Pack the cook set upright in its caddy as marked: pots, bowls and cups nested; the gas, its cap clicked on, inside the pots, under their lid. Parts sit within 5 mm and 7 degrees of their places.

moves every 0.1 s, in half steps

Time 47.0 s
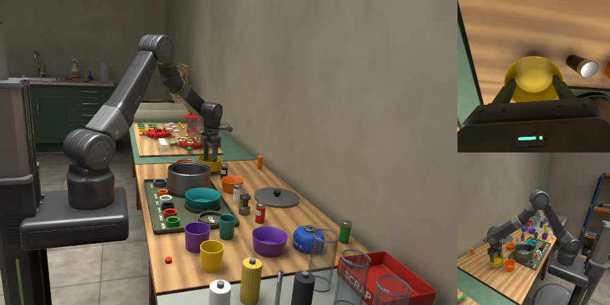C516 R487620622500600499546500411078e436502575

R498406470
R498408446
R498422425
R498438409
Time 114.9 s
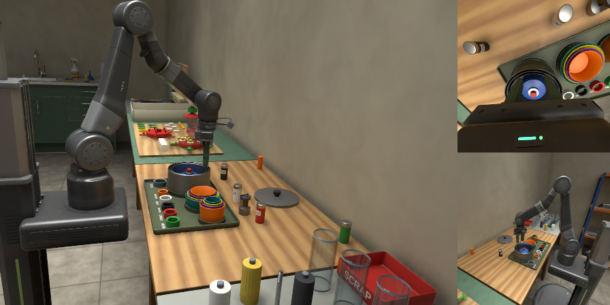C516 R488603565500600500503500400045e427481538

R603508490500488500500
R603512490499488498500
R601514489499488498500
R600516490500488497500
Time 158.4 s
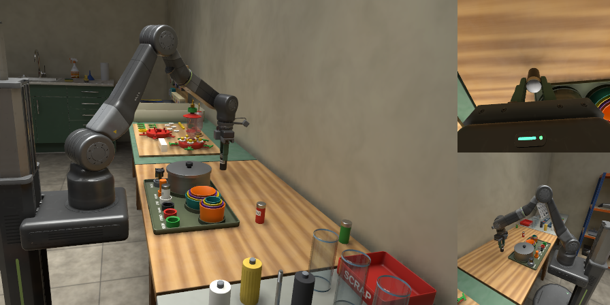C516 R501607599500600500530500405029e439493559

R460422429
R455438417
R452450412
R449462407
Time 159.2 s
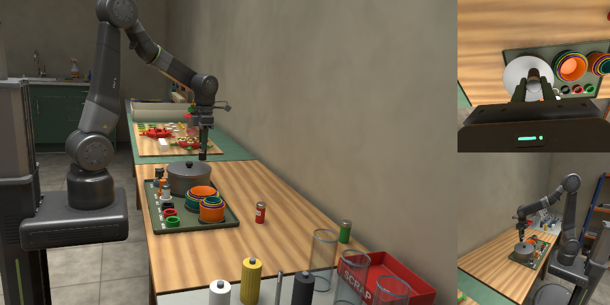C516 R481589562500600500530500405029e413476529

R445504402
R445512402
R446520404
R449530407
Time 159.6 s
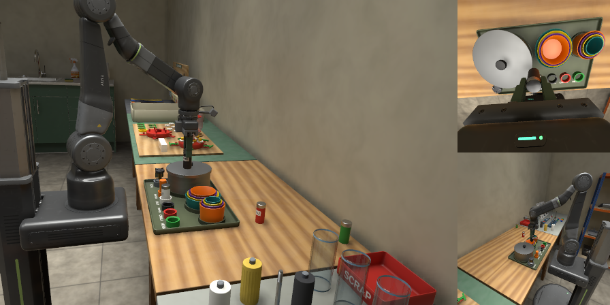C516 R469591541500600501530500405029e401473518

R451542410
R456556419
R461568431
R475568453
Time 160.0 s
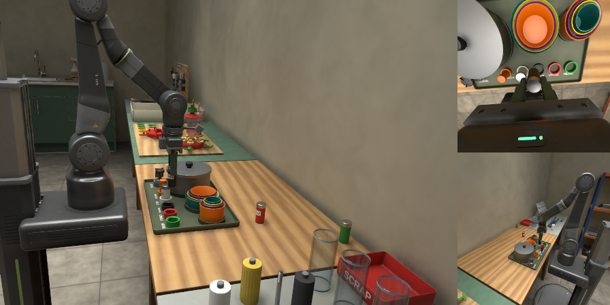C516 R459603523500600500530500405029e401473516

R486558475
R494538490
R497520497
hold
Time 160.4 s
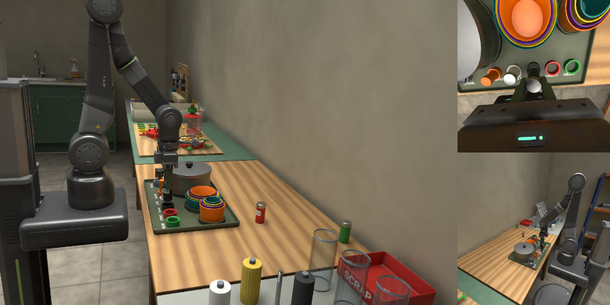C516 R457612520500600500530500405029e410474519

R500502500
hold
hold
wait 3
R500500503
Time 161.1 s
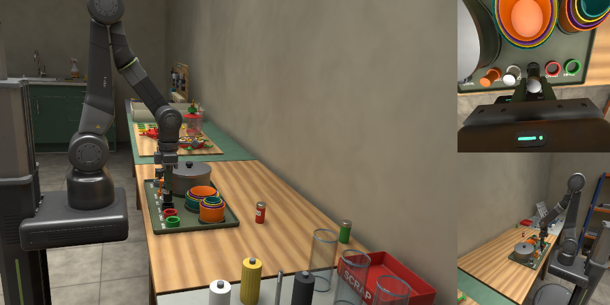C516 R457613520500600500530500405029e410474520

hold
hold
hold
R500514500
R500526500
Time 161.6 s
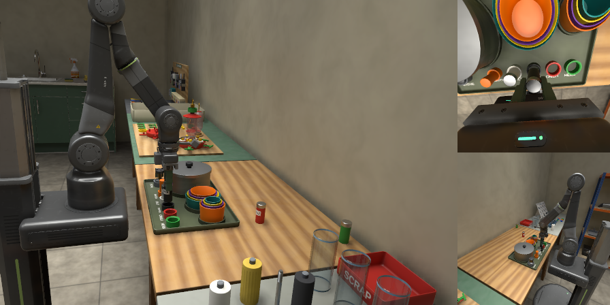C516 R457614520500600500530500405029e412475520

R500532500
R500530500
R500522500
R499514498500500500511
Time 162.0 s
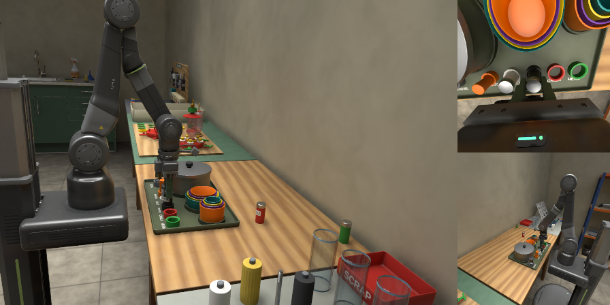C516 R457620520500600500530500405029e421477524

R499506498
hold
hold
hold
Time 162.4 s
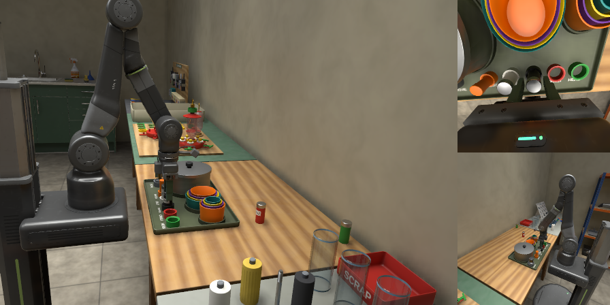C516 R457621520500600500530500405040e422477524

hold
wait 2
R500478500
R500456500
R511444498
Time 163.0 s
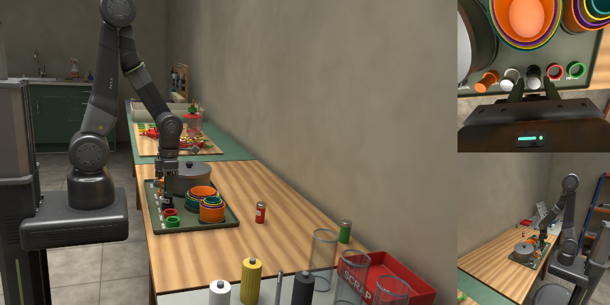C516 R457617520500600500530500405040e416475522

R530444495500500500507
R562454492
R587466488
R604478486
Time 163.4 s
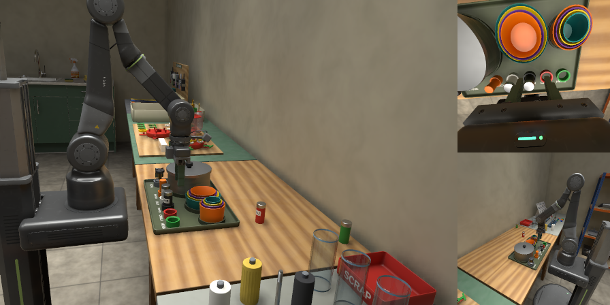C516 R469606518500600500530500405047e413475519

R608486484
R606492485
R606496485
R606500485
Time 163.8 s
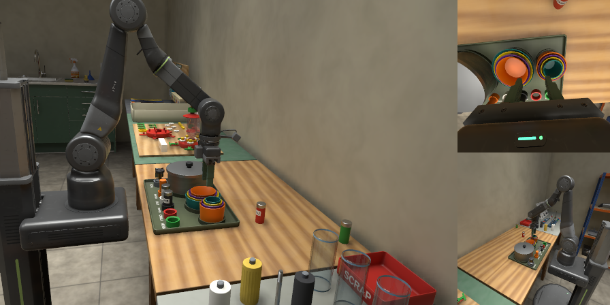C516 R493604515499600500530500405047e429479520

R606502485
R605506483
R603510485
R603514485
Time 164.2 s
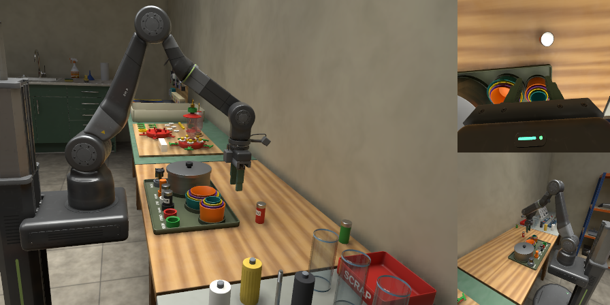C516 R516606511499600500530500405047e447486520

R597520487
R577524489
R552524492
R526518496
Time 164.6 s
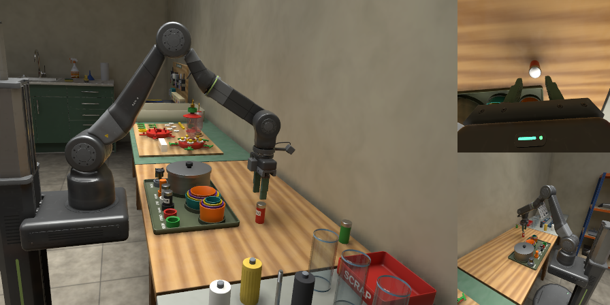C516 R533611509499600500530500405047e461495519

R510512499
hold
hold
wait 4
R496498501
